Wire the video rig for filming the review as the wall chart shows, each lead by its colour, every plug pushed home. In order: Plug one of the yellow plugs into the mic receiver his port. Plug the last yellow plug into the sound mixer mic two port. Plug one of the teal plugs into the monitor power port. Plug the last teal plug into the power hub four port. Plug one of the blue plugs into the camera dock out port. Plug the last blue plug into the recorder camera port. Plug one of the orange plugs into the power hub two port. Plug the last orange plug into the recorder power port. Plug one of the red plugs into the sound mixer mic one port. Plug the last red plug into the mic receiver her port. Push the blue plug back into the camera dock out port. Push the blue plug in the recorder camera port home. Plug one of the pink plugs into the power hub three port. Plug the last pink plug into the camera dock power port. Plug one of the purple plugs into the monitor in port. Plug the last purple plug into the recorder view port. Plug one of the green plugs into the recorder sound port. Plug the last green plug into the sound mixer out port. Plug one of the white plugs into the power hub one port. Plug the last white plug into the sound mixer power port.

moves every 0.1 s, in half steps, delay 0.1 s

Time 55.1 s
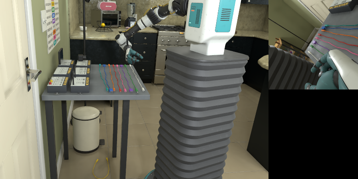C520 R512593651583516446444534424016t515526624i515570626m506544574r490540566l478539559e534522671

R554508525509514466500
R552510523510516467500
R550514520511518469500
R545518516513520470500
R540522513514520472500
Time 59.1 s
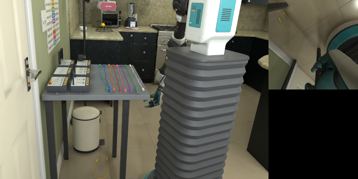C520 R528678659414524455526597501016t515526624i515570626m506544574r490540566l478539559e571566651

R493536488498536487500
R496534485496534488500
R498530487497532490500
R495524486496526491500
R497516490497520492500
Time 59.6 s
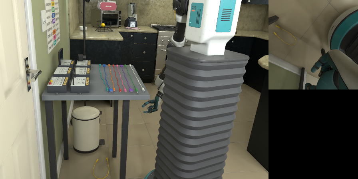C520 R526688658407532481534593489016t515526624i515570626m506544574r490540566l478539559e569571644

R498510491498514494500
R501504494500508497500
hold
hold
hold
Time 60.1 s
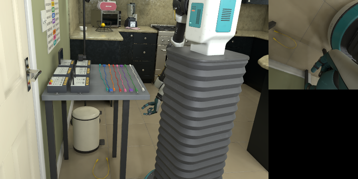C520 R526690657407534488536592485016t515526624i515570626m506544574r490540566l478539559e568573641

hold
hold
R497494500
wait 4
B499499500
B498497501
B496494501
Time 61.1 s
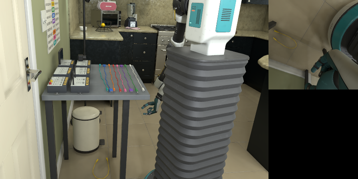C520 R525690657407534488536592485016t515526624i515570626m506544574r490540566l478539559e568573642

B495492501
B493490502
B492488502
B490485503
B489483503
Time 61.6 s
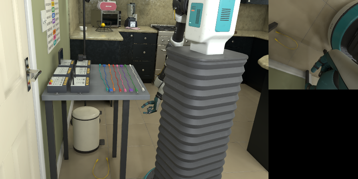C520 R526690663407534487536592485016t515526624i515570626m506544574r490540566l478539559e568573649

B488481504
B486479504
B485478504
B484476504
B483473505
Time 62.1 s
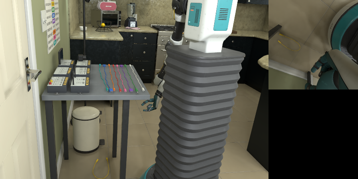C520 R526690673407534486536592485016t515526624i515570626m506544574r490540566l478539559e568573658

B481472505
B480471505
B479469505
B479467506
B478466506
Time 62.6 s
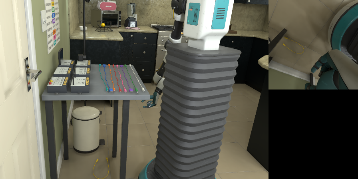C520 R526690690407534485536592486016t515526624i515570626m506544574r490540566l478539559e568573676

B477465507
B477464507
B477464507
B475463506
B475462507
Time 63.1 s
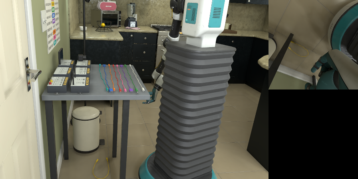C520 R525690712408534482537592487016t515526624i515570626m506544574r490540566l478539559e568573701

B475461507
B475462507
B474462507
B475462507
B475462507
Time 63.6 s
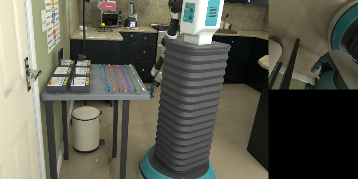C520 R524690732408534480537592488016t515526624i515570626m506544574r490540566l478539559e568573720

B476463506
B476463506
R499494496 B476463507
B476464507
B477466506
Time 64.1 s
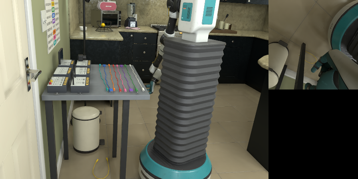C520 R523690753409534478537592489016t515526624i515570626m506544574r490540566l478539559e566573743

B478467506
B479467506
B480469506
B480470505
B481471505
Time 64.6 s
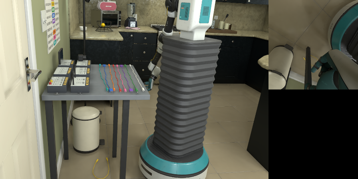C520 R521690773409534476537592490016t515526624i515570626m506544574r490540566l478539559e565573763

B482473505
B483475505
B484477504
B486479504
B488481504
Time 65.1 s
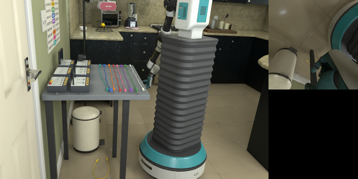C520 R519690788410534474538592490016t515526624i515570626m506544574r490540566l478539559e564573779

B489482503
B490485502
B492488502
B493489502
B494491502
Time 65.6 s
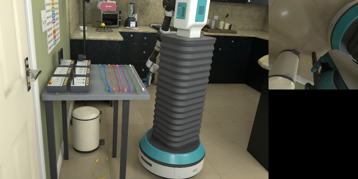C520 R518690797410534473538592491016t515526624i515570626m506544574r490540566l478539559e562573789

B496494501
B498497501
hold
B498498503
B496496506
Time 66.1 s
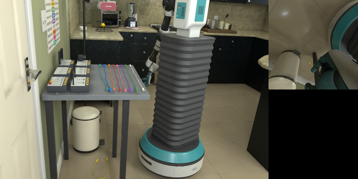C520 R517690800410534473538592491016t515526624i515570626m506544574r490540566l478539559e562573793

B493494511
B490491515
B487488520
B485485524
B483483529
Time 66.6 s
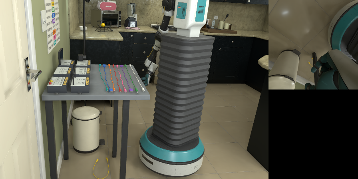C520 R515690802411534469538592492016t515526624i515570626m506544574r490540566l478539559e559573796

B480481533
B478479536
B476476539
B475475542
B473473545
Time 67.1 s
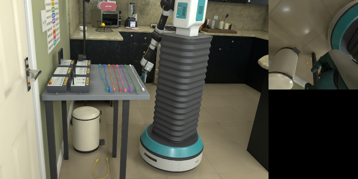C520 R507690807416534458539592497016t515526624i515570626m506544574r490540566l478539559e552573806

B472471548
B470469550
B469469551
B468469552
B468467554
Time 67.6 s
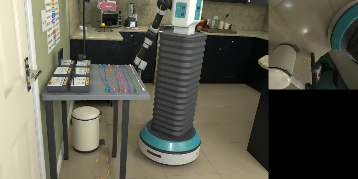C520 R494690811424534444539592504016t515526624i515570626m506544574r490540566l478539559e538573818

B468467555
B468467554
B467467555
B468467554
B469468553
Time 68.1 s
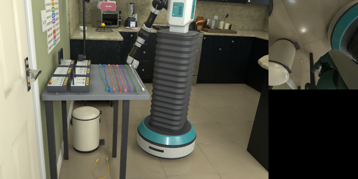C520 R477690813438534429537592512016t515526624i515570626m506544574r490540566l478539559e517573831

B469469551
B470470550
B471470548
B473473545
B474474543
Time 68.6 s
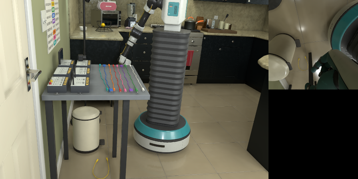C520 R465690813451534420534592518016t515526624i515570626m506544574r490540566l478539559e503573836

B475476541
B478478536
B480481532
B482482529
B485485525
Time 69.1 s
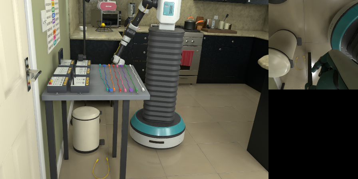C520 R454690811462534414531592523016t515526624i515570626m506544574r490540566l478539559e489573839

B488488521
B490491517
B492493512
B495495508
hold
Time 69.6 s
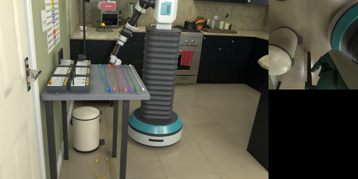C520 R449690809469534411530592525016t515526624i515570626m506544574r490540566l478539559e482573840

hold
hold
hold
R502498499e499504496
R500504500e499510496
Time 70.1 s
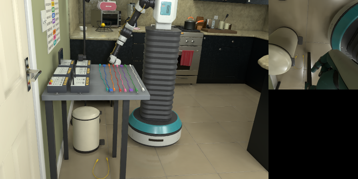C520 R449690809469534411530592525016t515526624i515570626m506544574r490540566l478539559e481573840

R502512499e499518496
R502520499e499526496
R503528500e500534497
R501534502e499540498
R501540502e499546496
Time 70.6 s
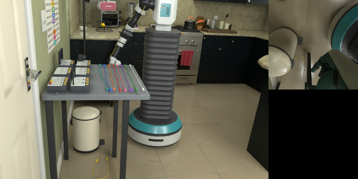C520 R449695809469534411530592525016t515526624i515570626m506544574r490540566l478539559e481578839

R502546499e501554482
R502552499e504564449
R502550499e505564446
R502546499e501556464
R503544500e499550486
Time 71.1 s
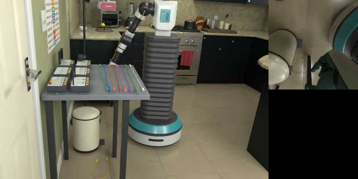C520 R448708809469534411530592525016t515526624i515570626m506544574r490540566l478539559e482591832

R502542499e498546504
R503544500e500550490
R501544502e498548491
R502544499e498548494
R502544499503500500500e498546504
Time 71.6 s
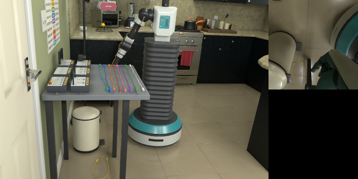C520 R449720809469534411530592525016t515526624i515570626m506544574r490540566l478539559e482604829

R502540499e498544504
R503538500e499542496
R501536502500500500500e500544493
R502540499e500550480
R502540499e500548490
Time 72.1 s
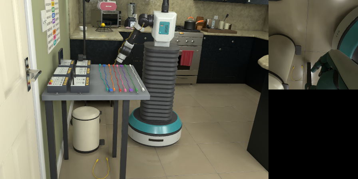C520 R449731810469535412530592526016t515526624i515570626m506544574r490540566l478539559e482615830

R502544499e500550483
R501542502e499548496
R502544499e499550488
R502546499e499550488
R502548499e500552483
